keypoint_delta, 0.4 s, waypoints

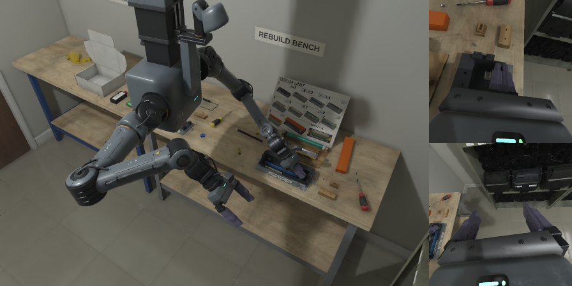R 78 893 661, 70 64 -32, -42 0 -91, 94. L 418 1265 1145, 63 65 -43, -56 0 -83, 4. Base. Camera 1316, -1 67 74, 100 2 0

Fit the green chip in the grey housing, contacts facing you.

R500500500 L500510500503500504498500497 B500500500
